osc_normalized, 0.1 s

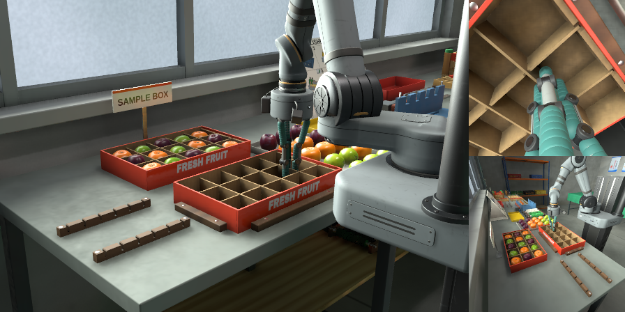R 431 -60 36, -1 0 -100, -1 -100 0, 12. Base. Camera -339 911 497, 66 -67 -33, -71 -71 1

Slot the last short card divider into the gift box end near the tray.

[0.000, 0.000, 0.000, 0.000, 0.000, 0.000, 0.65, 0.000, 0.000, 0.000]
